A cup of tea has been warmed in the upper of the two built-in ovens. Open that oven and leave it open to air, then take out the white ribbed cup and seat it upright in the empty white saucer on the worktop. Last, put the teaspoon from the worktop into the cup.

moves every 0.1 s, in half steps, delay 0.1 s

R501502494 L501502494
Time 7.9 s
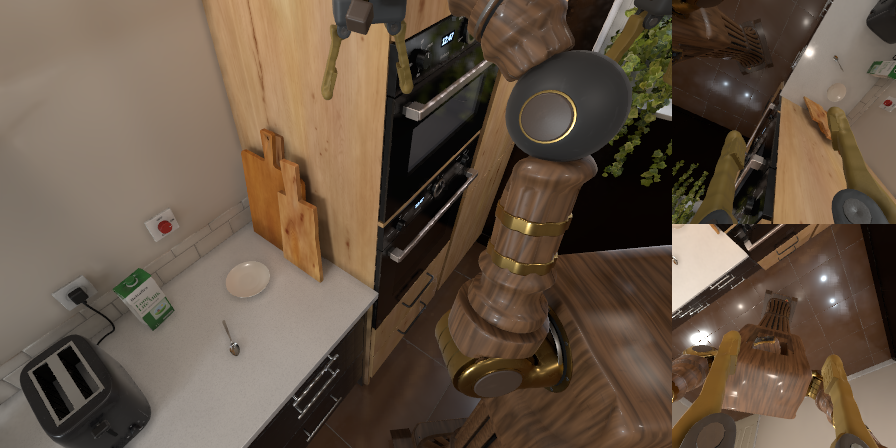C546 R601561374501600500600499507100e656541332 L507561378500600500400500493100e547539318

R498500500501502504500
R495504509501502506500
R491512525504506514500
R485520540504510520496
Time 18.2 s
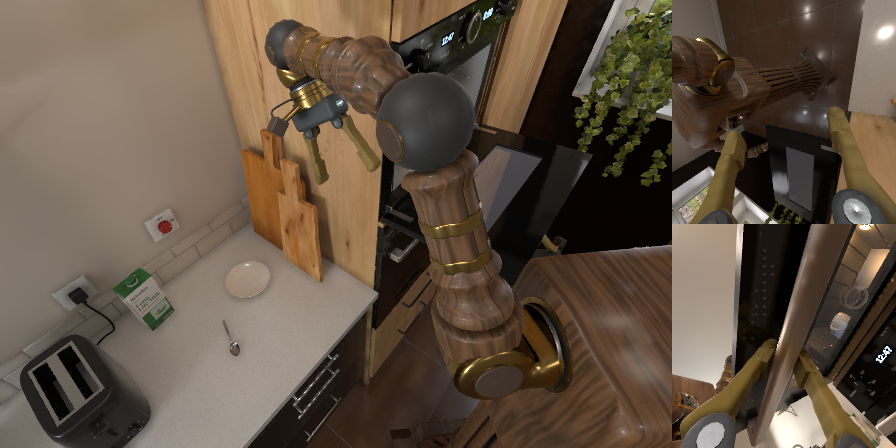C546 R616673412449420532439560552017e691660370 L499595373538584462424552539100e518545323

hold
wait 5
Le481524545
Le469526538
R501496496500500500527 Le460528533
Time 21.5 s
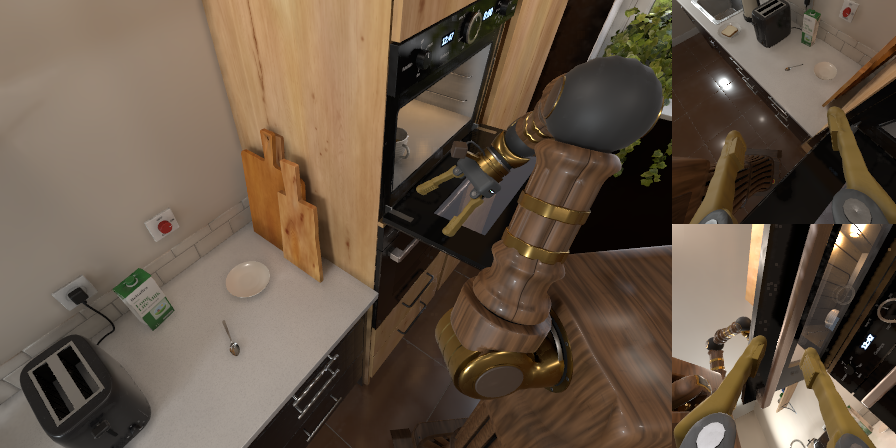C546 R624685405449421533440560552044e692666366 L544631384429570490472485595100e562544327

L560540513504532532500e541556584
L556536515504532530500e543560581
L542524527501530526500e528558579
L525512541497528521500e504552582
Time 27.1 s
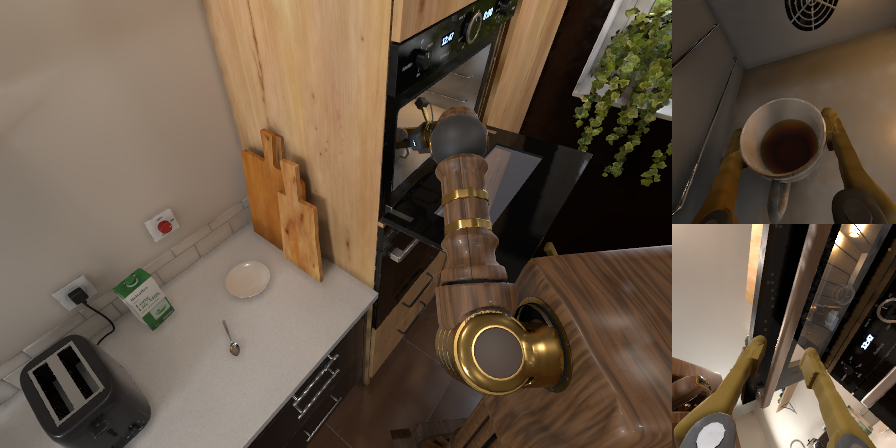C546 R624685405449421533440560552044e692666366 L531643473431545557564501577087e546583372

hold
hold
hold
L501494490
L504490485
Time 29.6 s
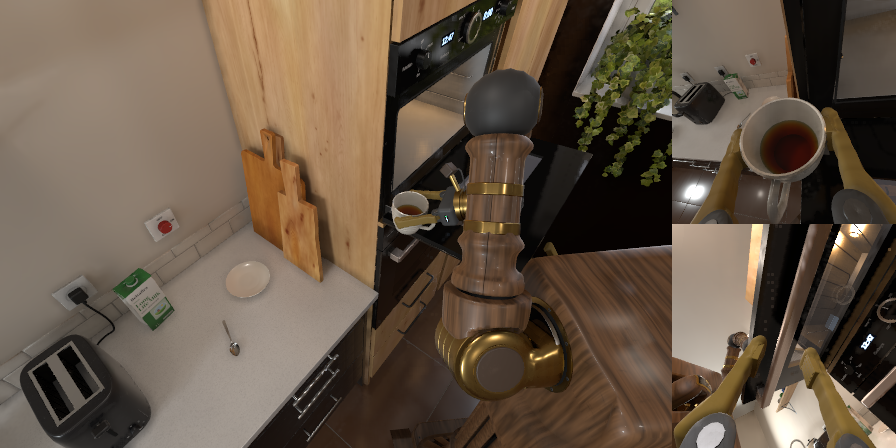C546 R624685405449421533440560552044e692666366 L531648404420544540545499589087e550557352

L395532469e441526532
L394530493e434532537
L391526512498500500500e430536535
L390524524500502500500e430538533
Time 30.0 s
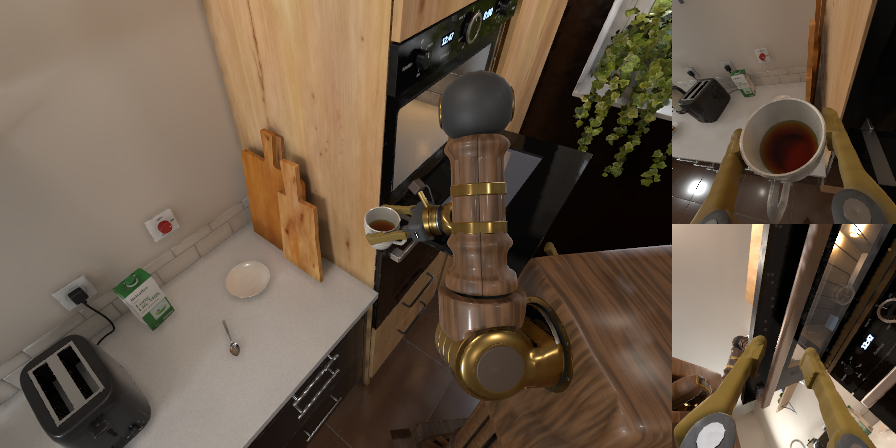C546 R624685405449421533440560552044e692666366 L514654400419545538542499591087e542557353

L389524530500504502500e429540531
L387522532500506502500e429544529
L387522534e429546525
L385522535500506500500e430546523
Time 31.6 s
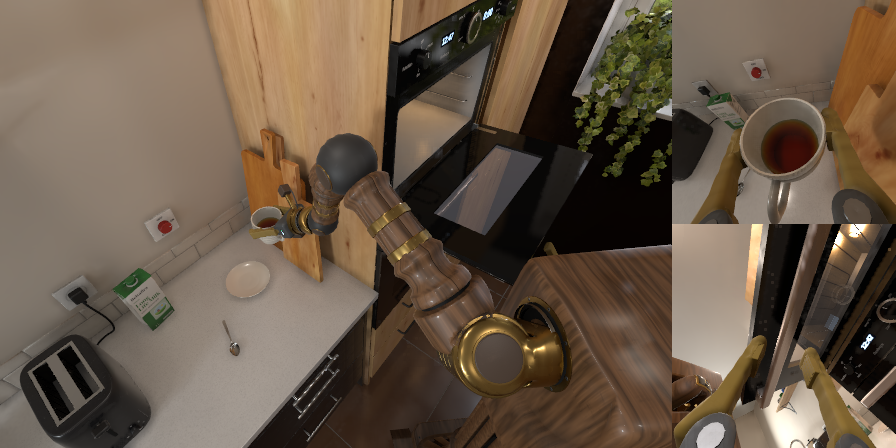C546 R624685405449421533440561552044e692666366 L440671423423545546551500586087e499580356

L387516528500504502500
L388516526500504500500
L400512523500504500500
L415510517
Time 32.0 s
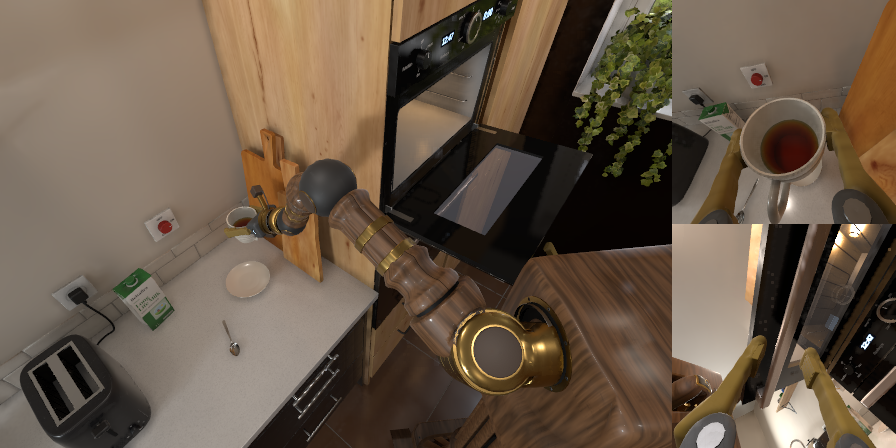C546 R624685405449421533440561552044e692666366 L422676429424545547553500585087e492591356

L437504510500502502500
L458500501
L477496495
hold
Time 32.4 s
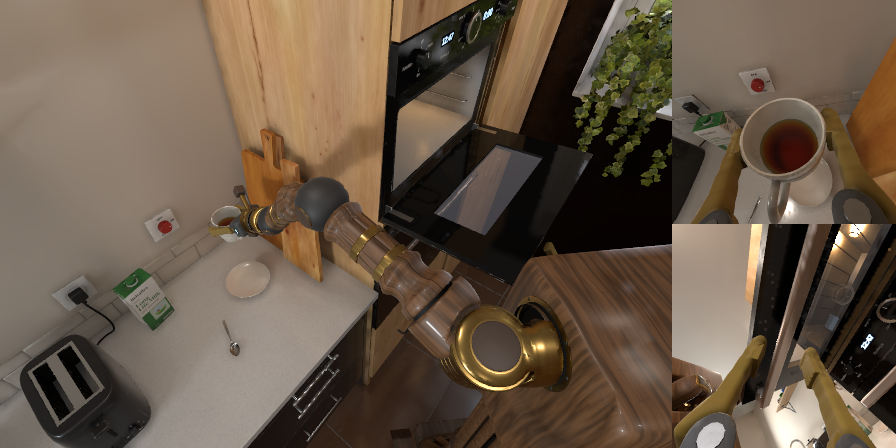C546 R624685405449421533440561552044e692666366 L411678432425545548554500584087e489600357

L496494486
hold
hold
hold
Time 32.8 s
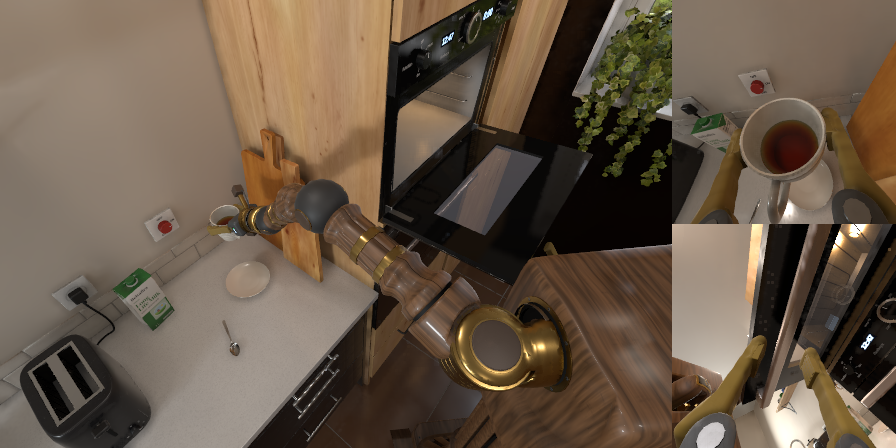C546 R624685405449421533440560552044e692666366 L411678433425545549555500584087e488602357

R499500494 L500498482
R499508494e484518500 L500506482e517542524
R499518494e486530500 L500516482e517554524
R501532496e486544502 L497530480e519568524
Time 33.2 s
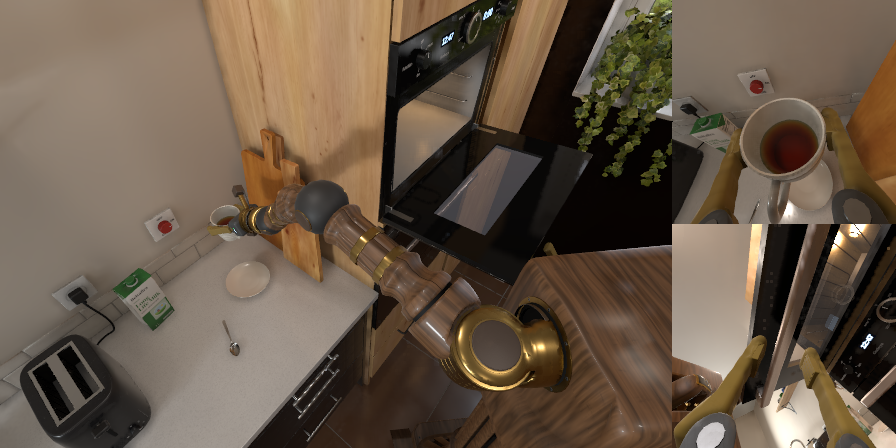C546 R624686405449421533440560552044e692667365 L411678433425545549555500584087e488602357

R501544496e484554504 L500542482e519578526
R501556496e480562503 L500554482e522590528
R499566496e474570501 L500564484e520598528
R499566496e474570501 L500564484500500500500e520600528
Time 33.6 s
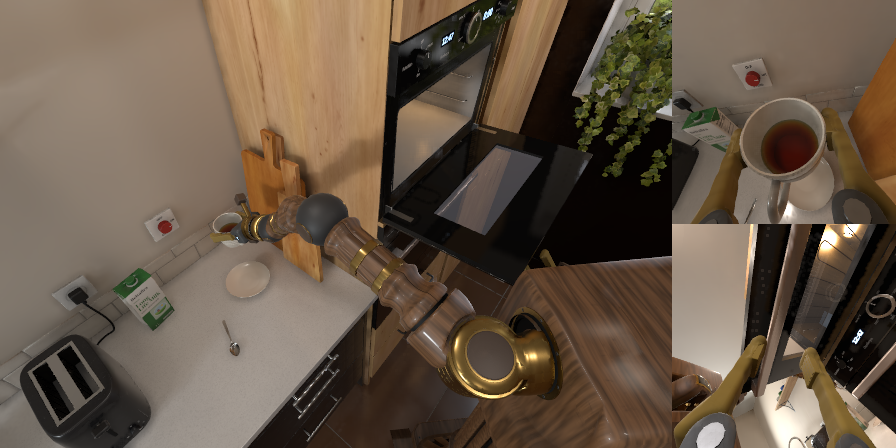C546 R624694405449421533440560552044e692674365 L411686433425545549554500584087e488609356

R499560496e478568503 L500558484e519594526
R499556494e482564502 L500552482e521590526
R501554494e484564502 L500550482e521588526
R501554494e482564502 L500552484e521590526
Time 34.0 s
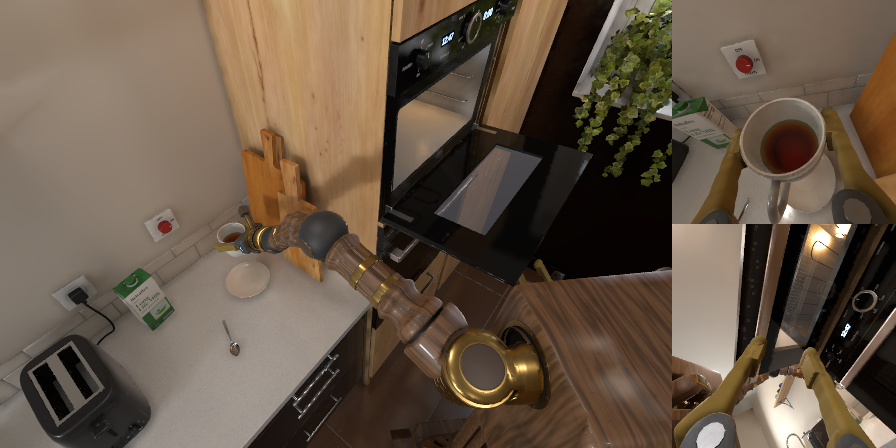C546 R624705405449421533440560552044e691684365 L411697433426545549555500583087e488620357

R499552496e482560504 L500550484e521588526
R499552496e482562504 L500552484e521588526
R499554496e482562504 L500552484e519588526
R499556496e482564502 L500552484e519590524
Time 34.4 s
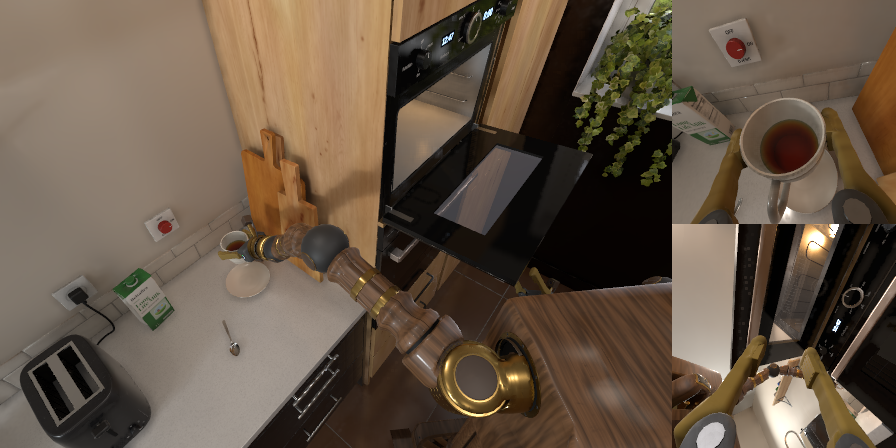C546 R624714405449421533440560552044e691693365 L411706433426545549555500583087e488629357

R499554496e484564502 L500552484e519588524
R499556496e482564502 L500554484e519590524
R501554496e484564502 L500552484e519588524
R501554496e484564502 L500552484e519588524
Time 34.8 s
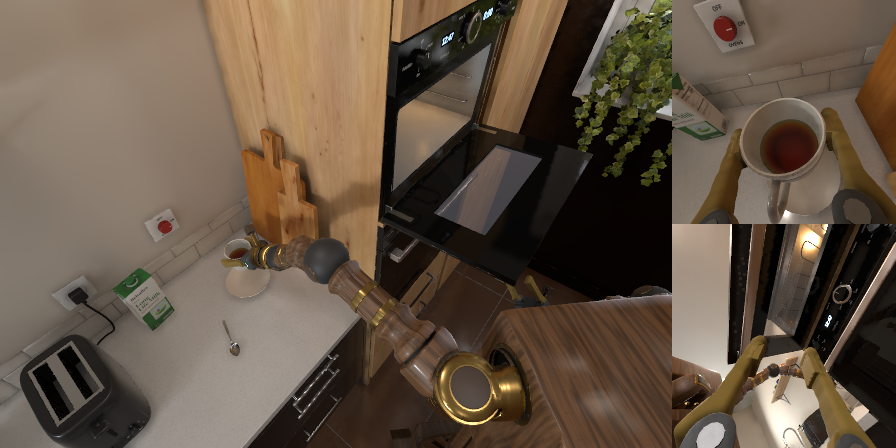C546 R624723405449421533440560552044e691703365 L411716433425545549555500584087e488639357

R501552496e486562502 L500550484e519586524
R499554494e484562502 L500552484e519588524
R499554494e484562502 L500550484e519586524
R499550496e486560504 L500548486e521584524
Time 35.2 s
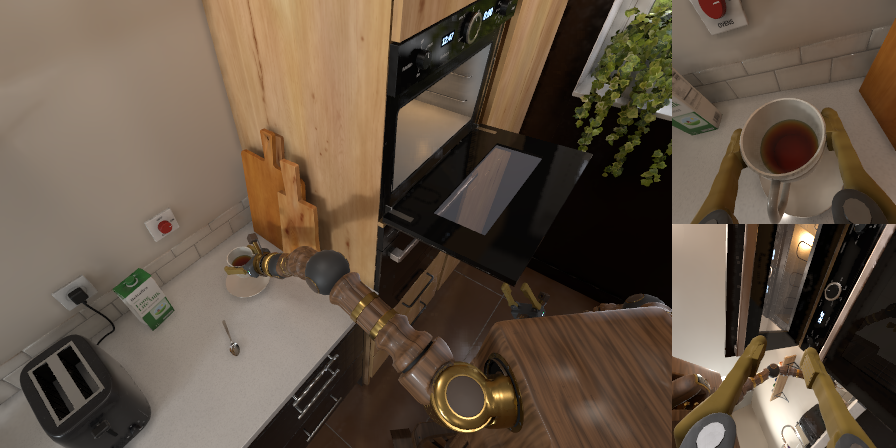C546 R624733405449421533440560552044e691712365 L411725433425545549555500584087e488648357

R499542496e493556505 L500540486e521576522
R501530496e493544505 L500528486
R501516496 L500514484
hold
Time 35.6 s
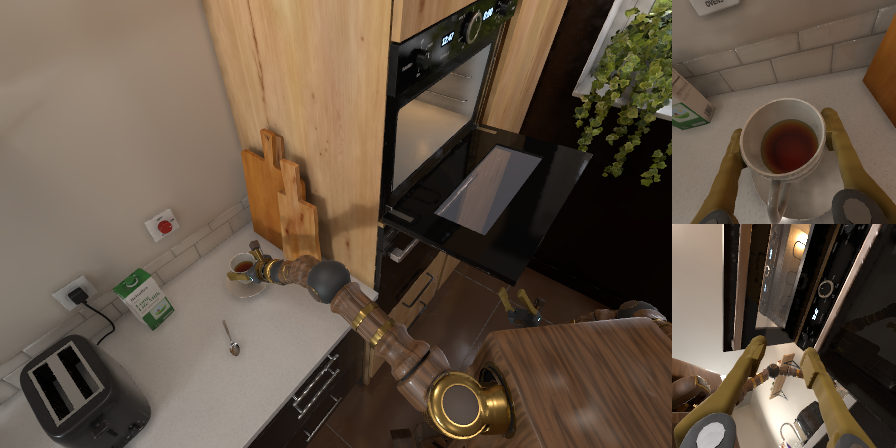C546 R624740405449421533440561552044e692721365 L411732433425545549555500584087e488656357

hold
hold
L500498486
L500500486
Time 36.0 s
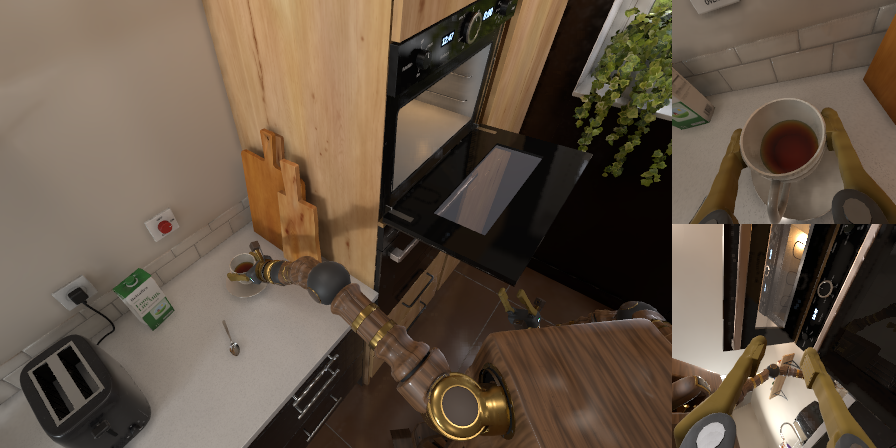C546 R624740405449421533440560552044e692722365 L410732433425545549555500584087e488657357

L500504486
L500508486
L498510486
L498512486498498502500
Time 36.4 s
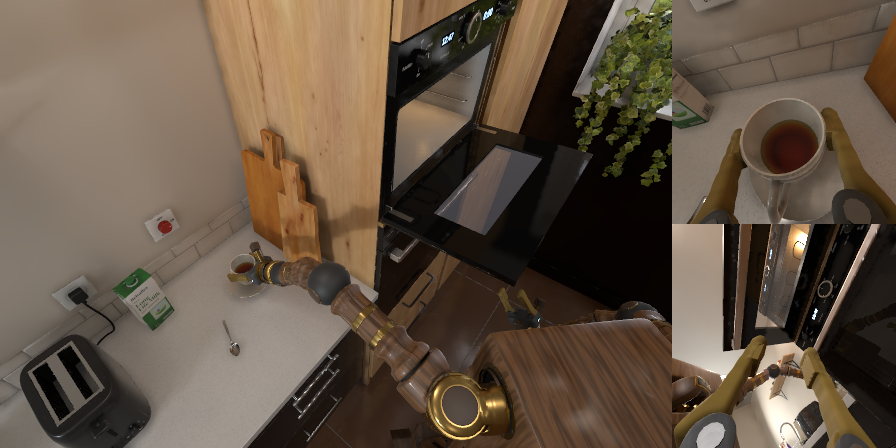C546 R624740405449421533440560552044e692722365 L410733433425545549555500584087e488658357

L498512486
L500510486
L500508484498500500500
L500506484
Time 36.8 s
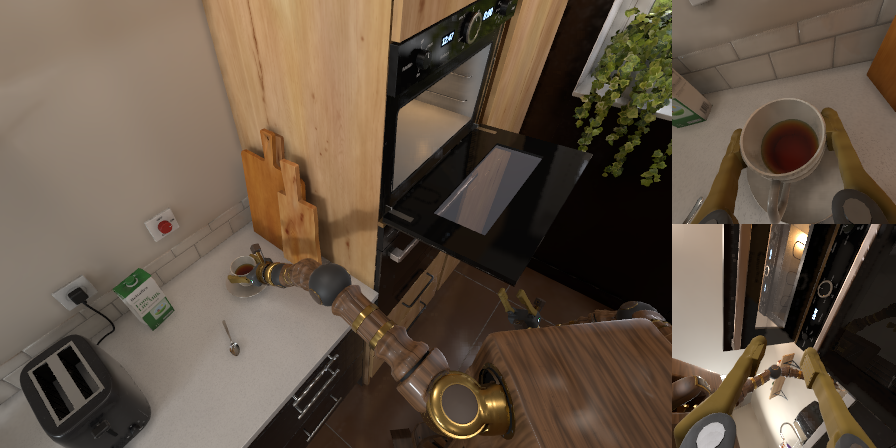C546 R624740405449421533440560552044e692722365 L410736433425545549555501584087e489661358

L500506484
L502506484
L502506484
L500504484
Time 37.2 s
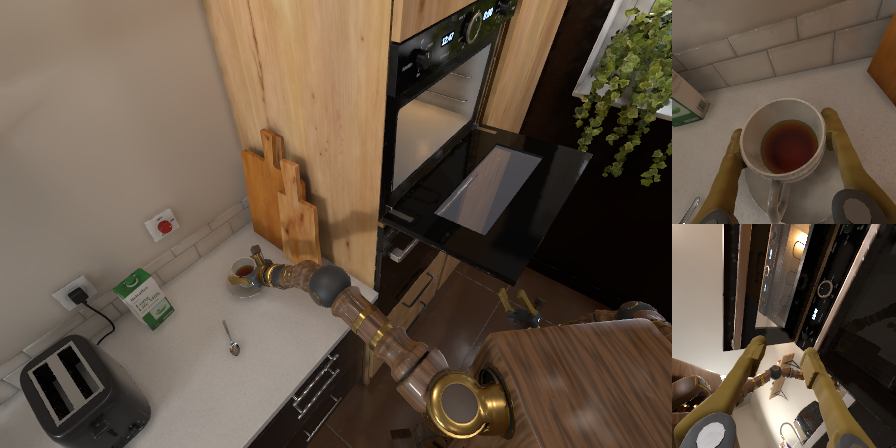C546 R624740405449421533440560552044e692722365 L410738433425545549555501583087e488662358

L500504484
L500506484
L500508484
R499496496 L500496484
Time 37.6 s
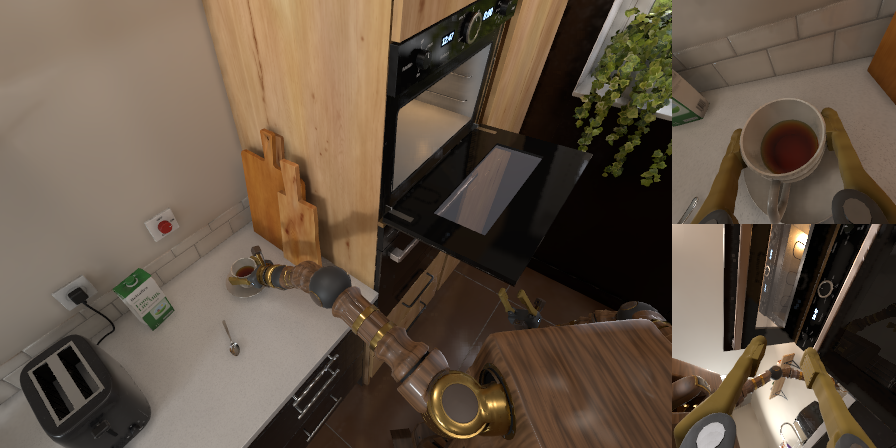C546 R624740405449421533440560552044e692722365 L410738433425545549555501583087e488663358

hold
hold
hold
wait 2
L500498484500498500513
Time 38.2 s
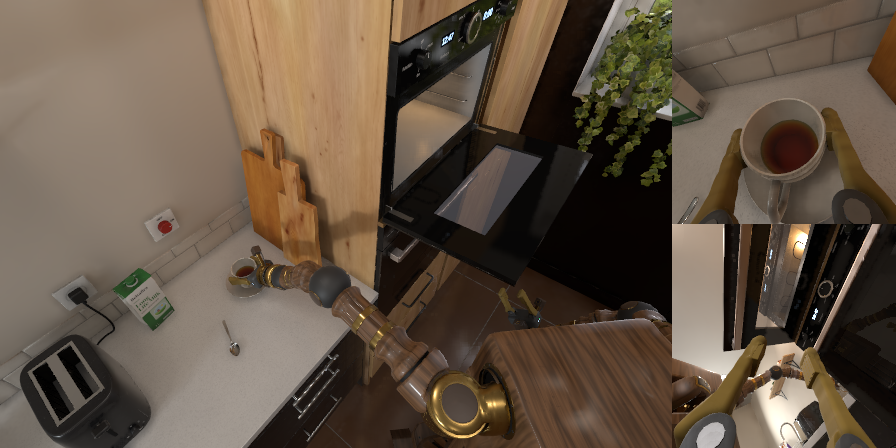C546 R624740405449421533440560552044e692721365 L410738433425545549555501583087e488663358

hold
hold
hold
L502494484
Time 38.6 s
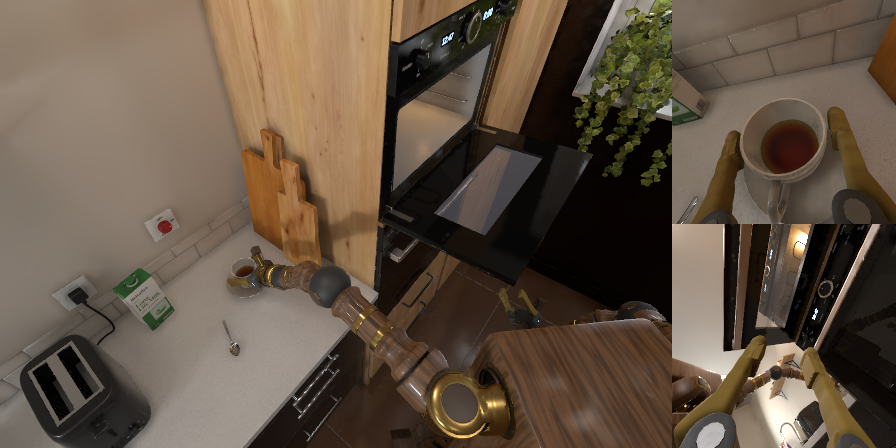C546 R624740405449421533440560552044e692721365 L410738433425545549555500584100e488663358

L504488483
L508476481
L511462478
L517446472498500500500
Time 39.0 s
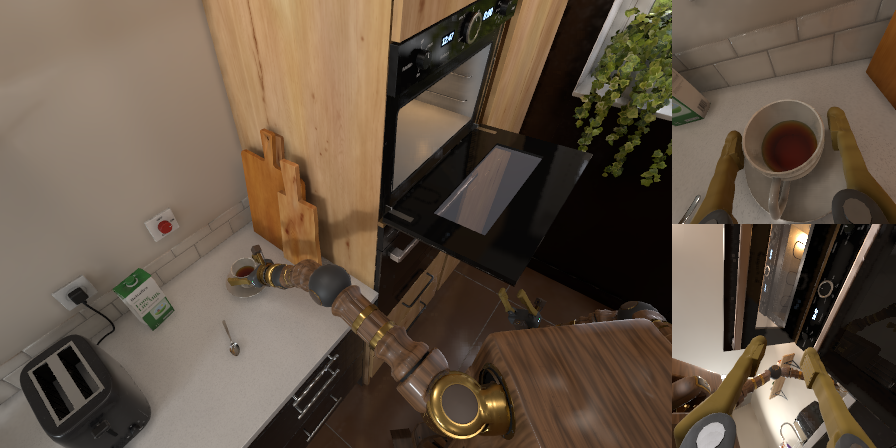C546 R624740405449421533440560552044e692721365 L411737433425545549555500584100e489661358

L518434467
L515436456493502495500
L505452445488506487500
L493472432481510480488
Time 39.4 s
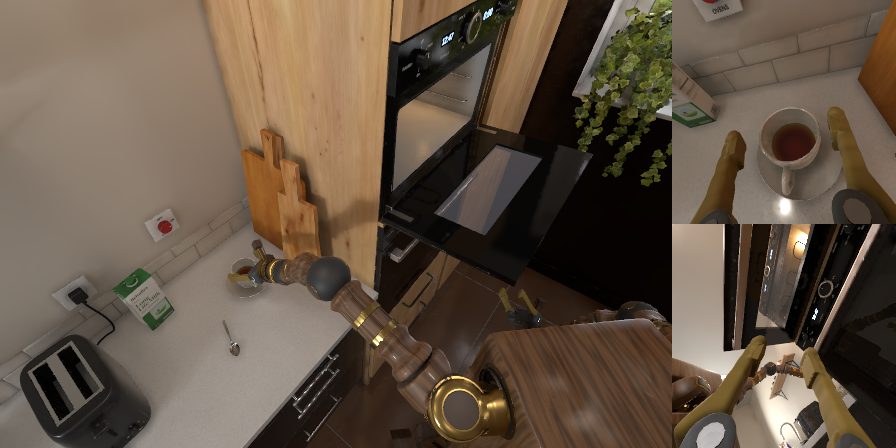C546 R624740405449421533440560552044e692721365 L414727429427547549556501583100e488650354

L482490422475514475500
L475500416472516471480
L475504414472516471500
L475506416472516469487
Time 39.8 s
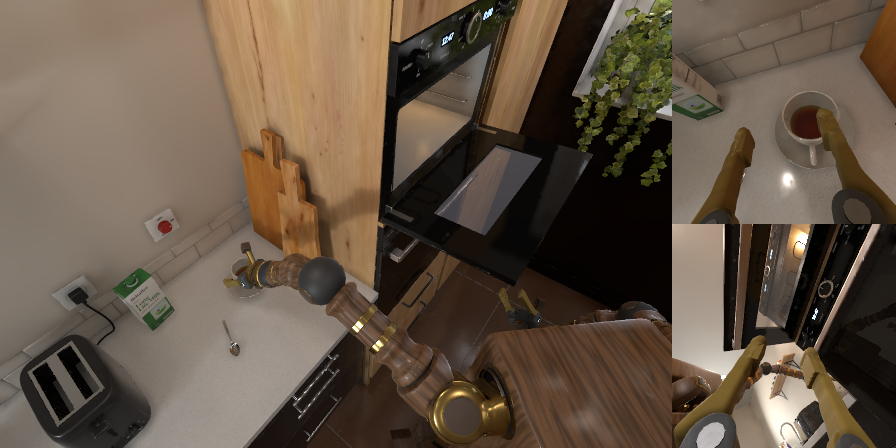C546 R624740405449421533440560552044e692721365 L412725419439563548563503577077e486641347

L478510418470516470500
L480516420468516470489
L484520423468514470500
L486526423468514470492
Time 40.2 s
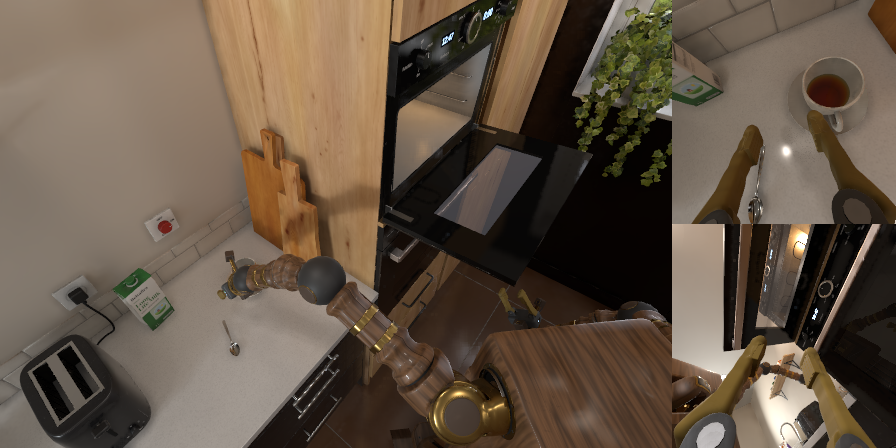C546 R624740405449421533440560552044e692721365 L408728407456580541571503570056e486640346

L490528423468514470500
L490528423468514470493e483590524
L492528424468514470500e478604521
L493530428470512472492
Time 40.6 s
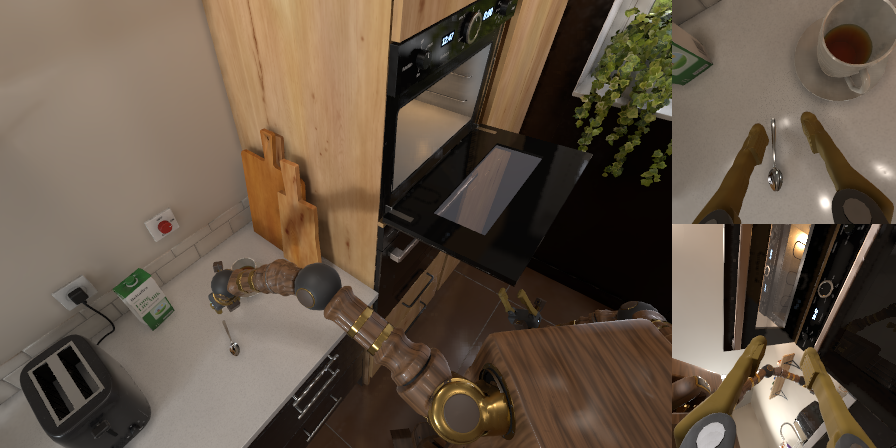C546 R624740405449421533440560552044e692721365 L406732395473592529577502564043e483646347

L498536434475512475500
L498540440480508482496
L500546450489506489500
L499544462493502495500
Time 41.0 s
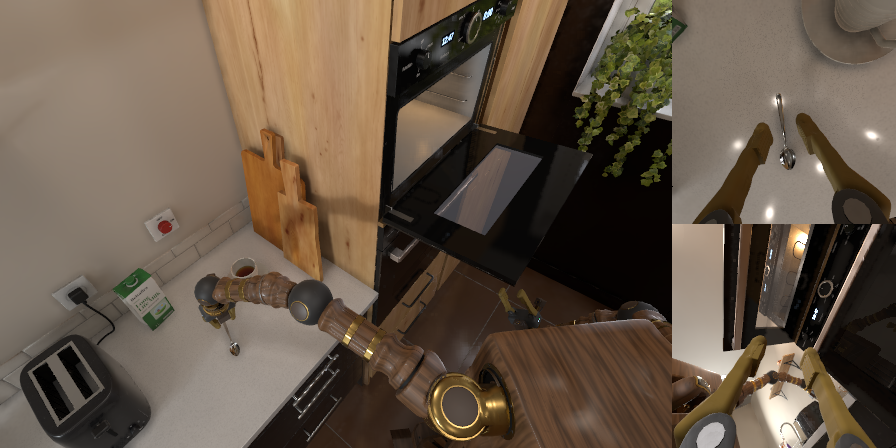C546 R624740405449421533440560552044e692721365 L405739386488598517581500559031e479659346

L500536472
L504524481
hold
L507502489502500500497
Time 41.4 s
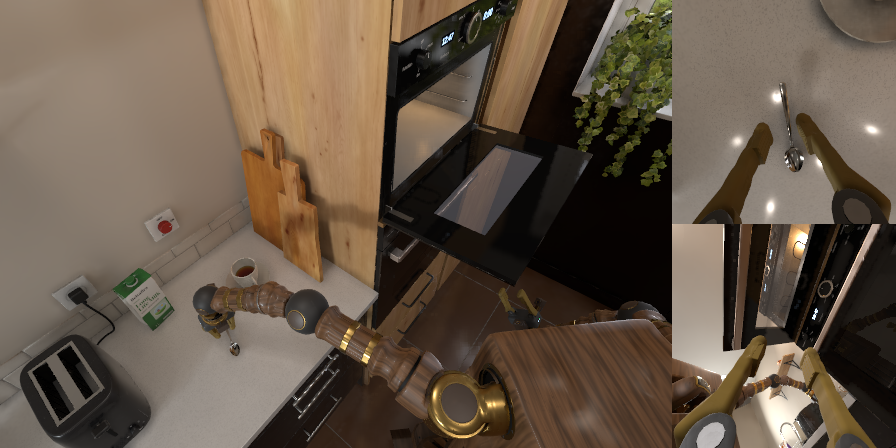C546 R624740405449421533440560552044e692721365 L404745382490598515581500558031e477665345

hold
hold
hold
L507494495
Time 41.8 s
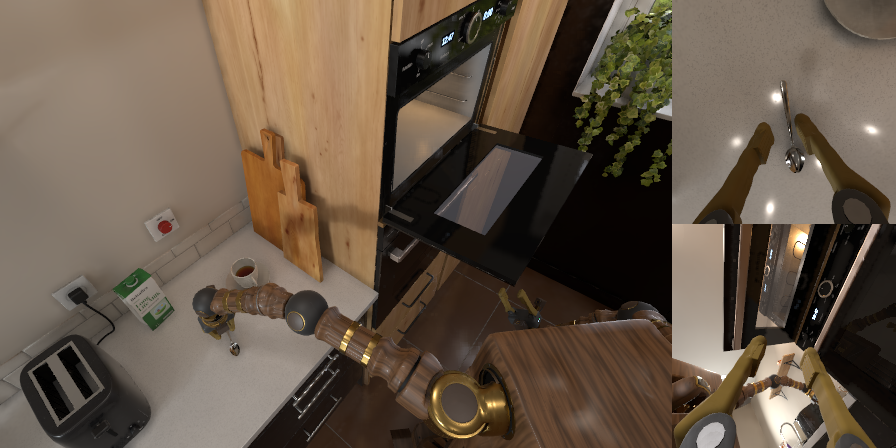C546 R624740405449421533440560552044e692721365 L404746382490598515581499558028e476666344

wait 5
L507496495
hold
hold
hold
hold
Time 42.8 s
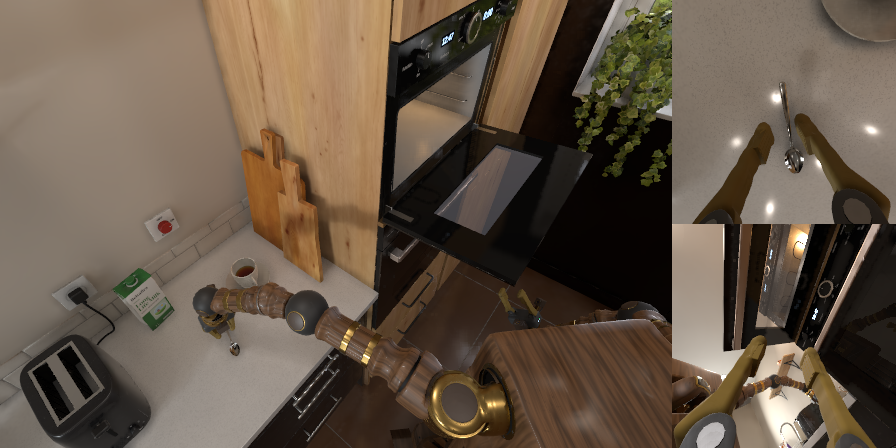C546 R624740405449421533440560552044e692721365 L404746382490598515581499558028e476666344

L507498493
L509502493500498502500
L509506493500496502497
L509508493
L507508495498496500497
L507508495498496500500
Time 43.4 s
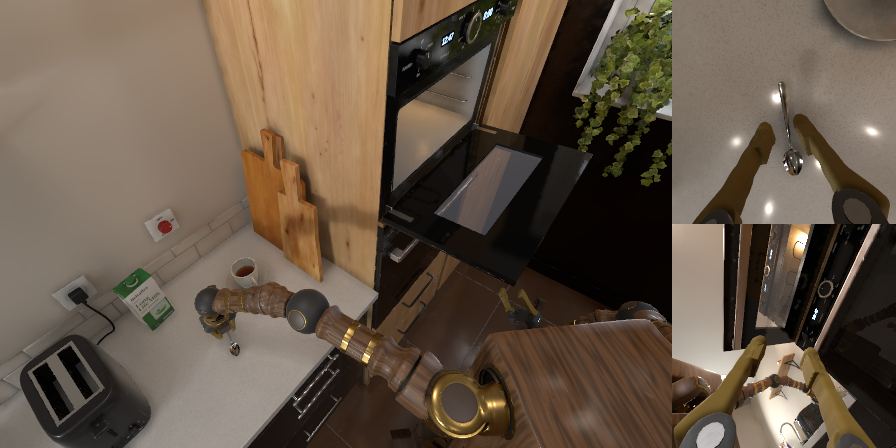C546 R624740405449421533440560552044e692721365 L404747382489598515580500559025e477666345

L507508495
L509508493
L509510493
L507510493
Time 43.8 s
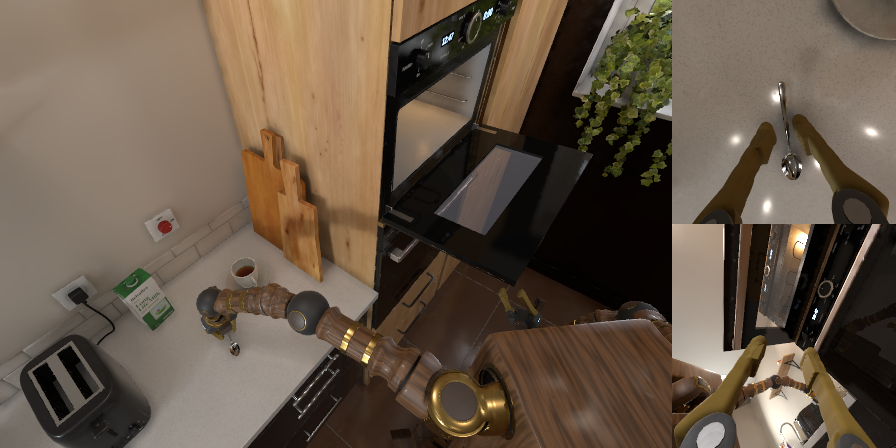C546 R624740405449421533440560552044e692721365 L404749383489598514579500561023e477668345

L507508493
L507508491
L507506491
L507506493
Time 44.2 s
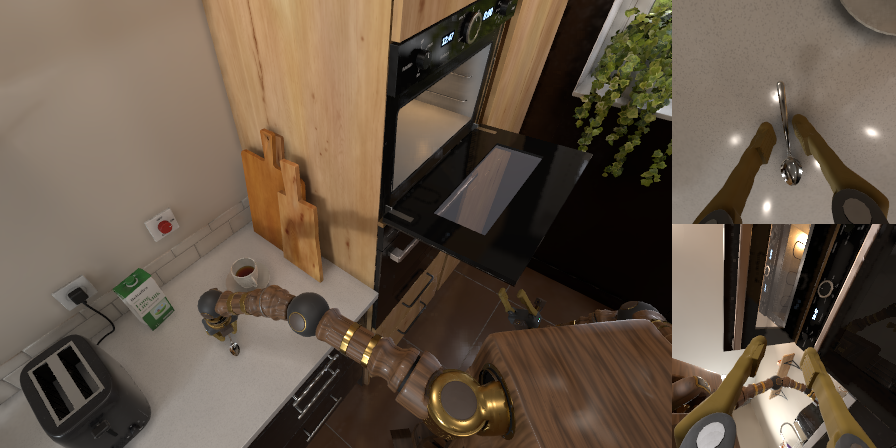C546 R624740405449421533440560552044e692721365 L405751383489598514579500561023e477670346

L507506493
L507506493
R501496496 L507496493
hold
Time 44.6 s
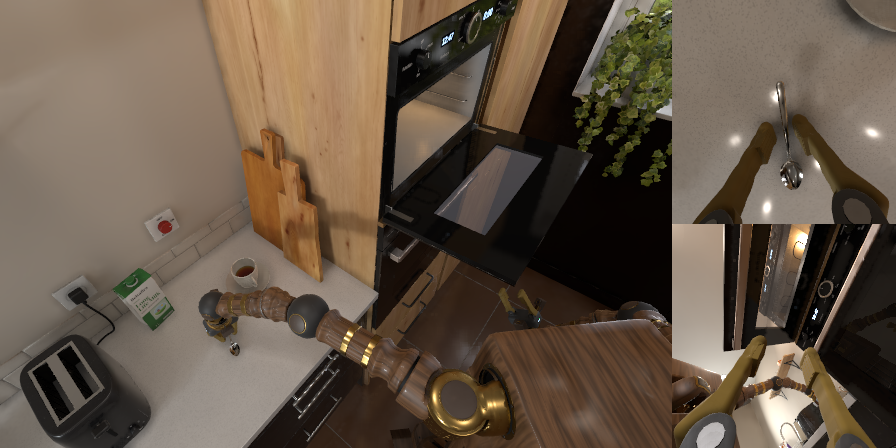C546 R624740405449421533440560552044e692721365 L405753383489598514579500561022e476671345

hold
hold
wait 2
L507496493500500502478
hold
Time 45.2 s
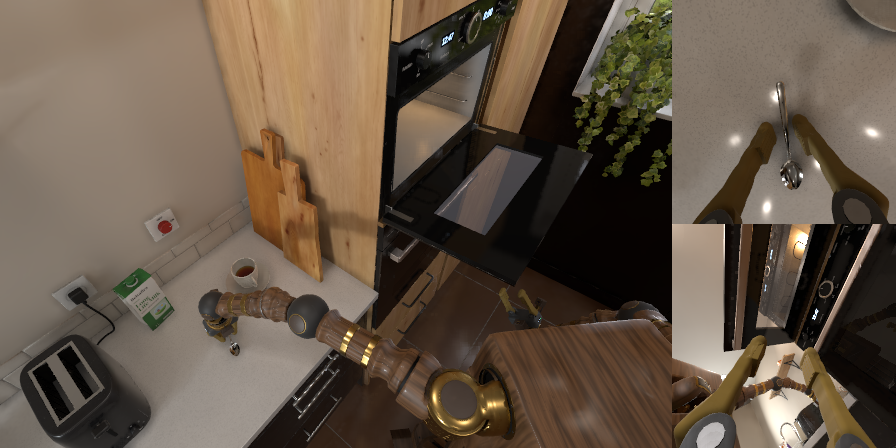C546 R625740405449421533440560552044e693721365 L404753383489598514579500561022e476671345

hold
L507496491
hold
hold
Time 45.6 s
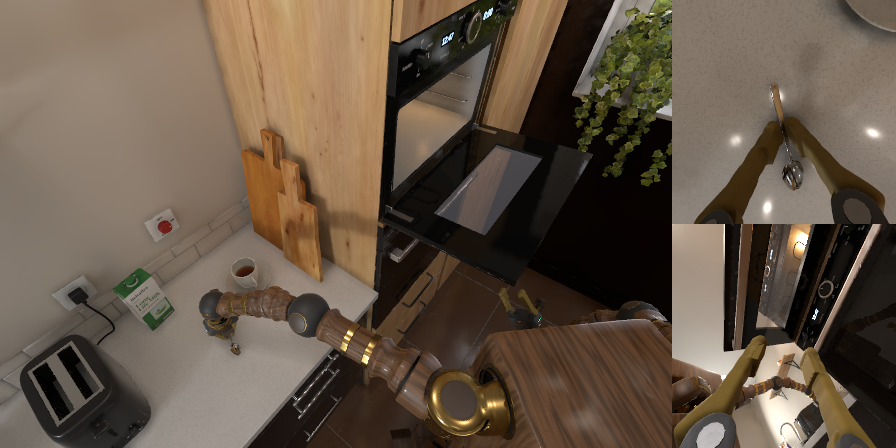C546 R625740405449421533440560552044e693721365 L405753383489598514579501561005e477671346

hold
L507492493
L507486493
L507474493
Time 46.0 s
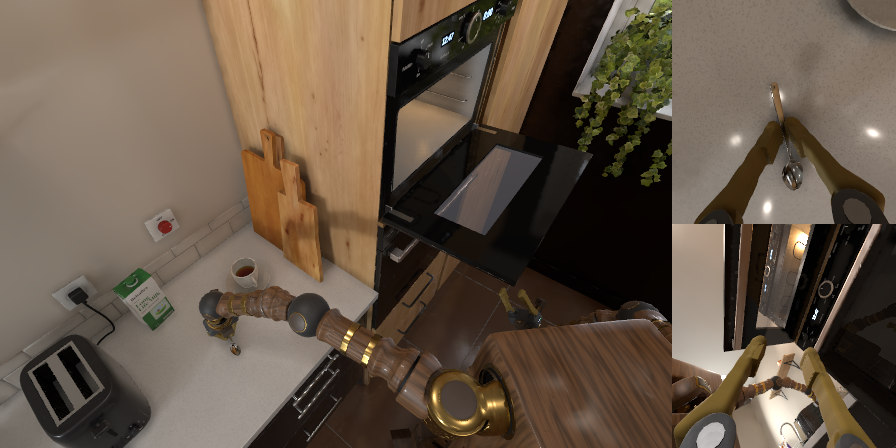C546 R625740405449421533440560552044e693721365 L404752383489598514579501561005e477670346

L507458493
L507444493
L505432493
L505434493
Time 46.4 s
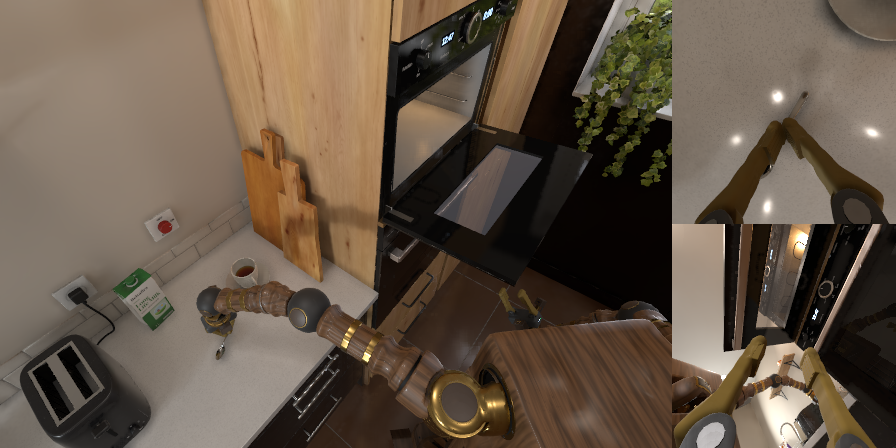C546 R624740405449421533440560552044e693721365 L405746383489598514579501561000e477666346

L505444495
L507464493
hold
hold
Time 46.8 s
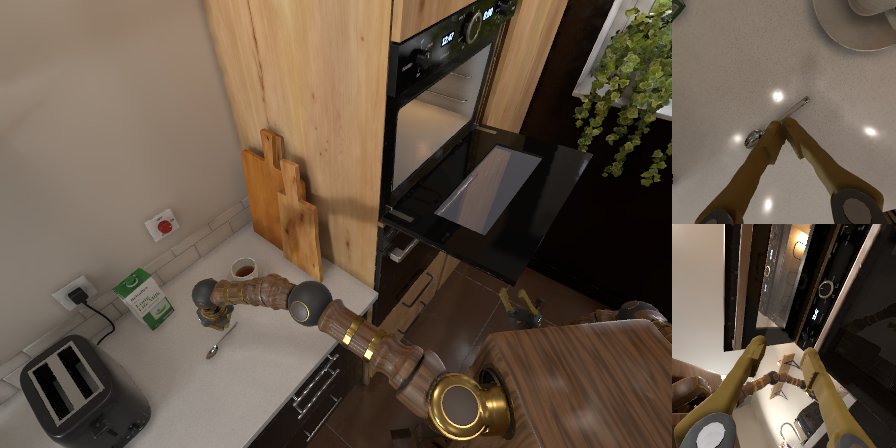C546 R625740405449421533440560552044e693721365 L405738383489598514579501561000e478660346

hold
R501496496 L505498493500494502500
L503498494502488504500
L501500492503476506500
L501502492503468506510
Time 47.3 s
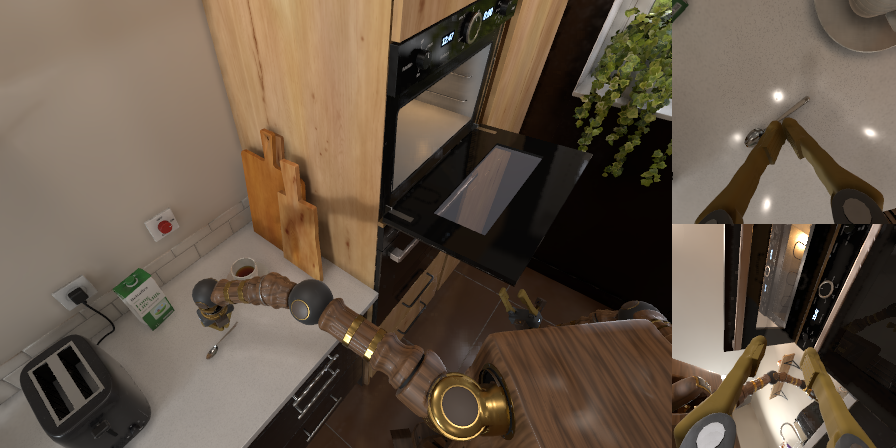C546 R625740405449421533440560552044e693721366 L405738382488598514578501563000e479659347

L499502490503460508507
L499504492503456508509
L499504490503452510500
L499504490503452510507
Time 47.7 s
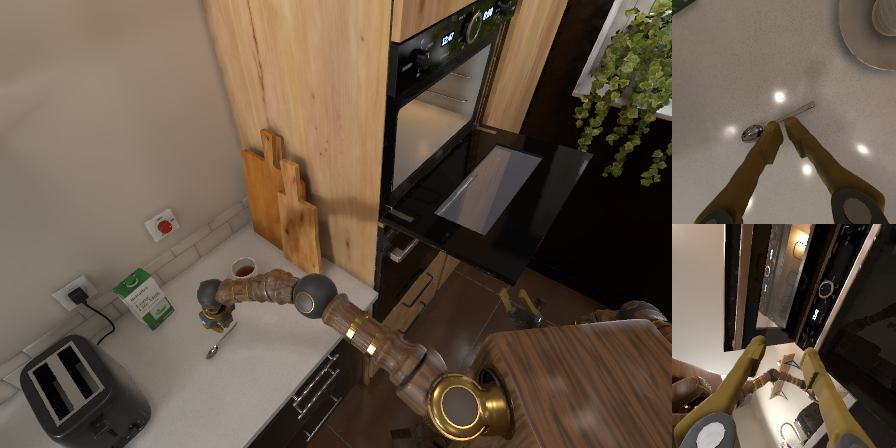C546 R625740405449421533440560552044e693721366 L404739382481598512564503577004e482657350

L499504490503452510500
L499504490503452510500
L497504490503452510500
L499504490503452510505
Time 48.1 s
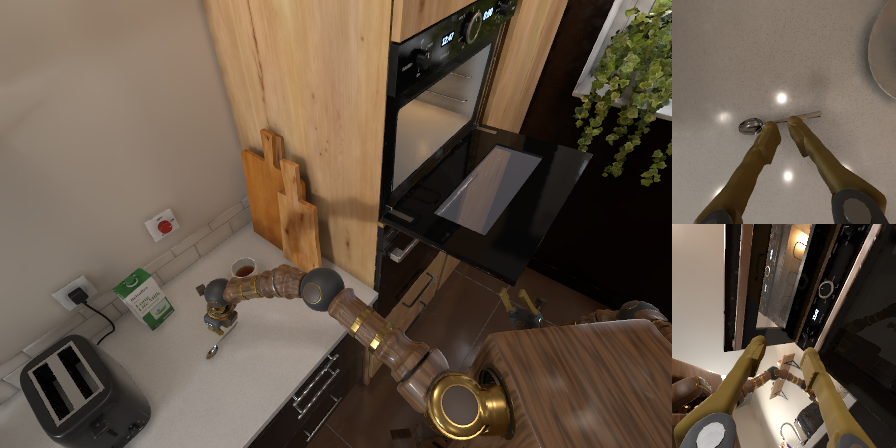C546 R625740405449421533440560552044e693721365 L403740381474596507540504592011e485658354

L499504490503452510500
L499504490503454510504
L499504490503454510500
L499504490503454510500
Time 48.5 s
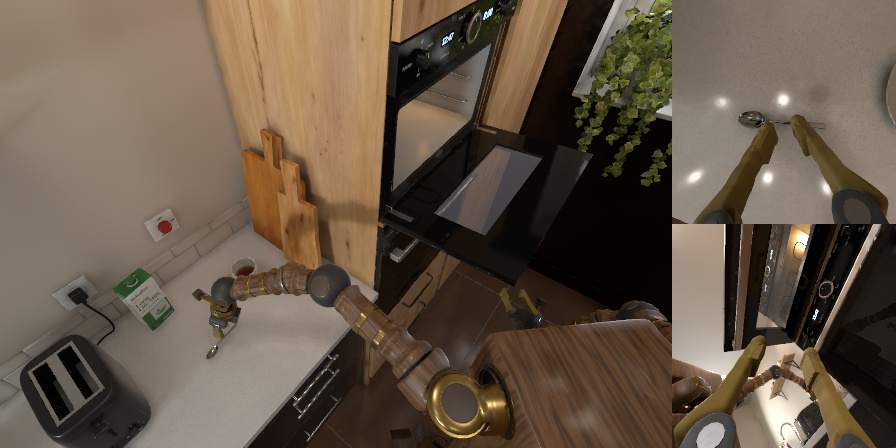C546 R625740405449421533440560552044e693721365 L402741380468595501514504599020e489661358

L499504490503452510500
L499504490503452508506
L499504490503452508500e498558502
L501504490503452508503e496556501
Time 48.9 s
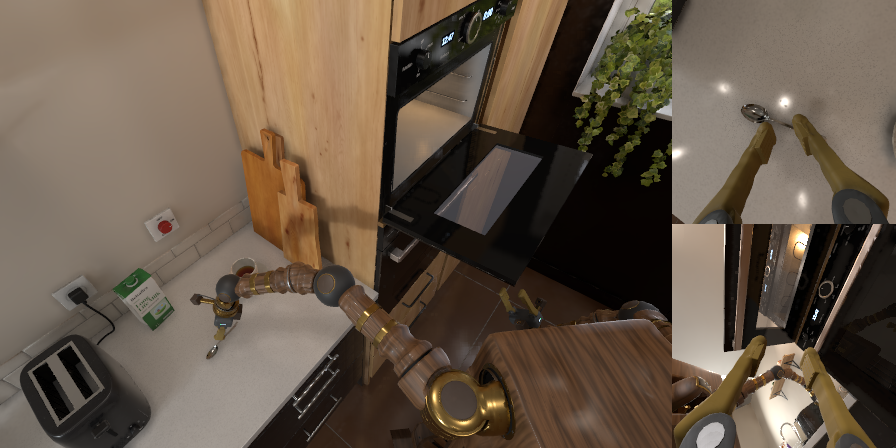C546 R625740405449421533440560552044e693721365 L402743380464593493487503599026e491666361

L500504488503452510500e493552495
L502504488503452510503e493558493
L502504488503454510500e484556488
L502504488503456508503
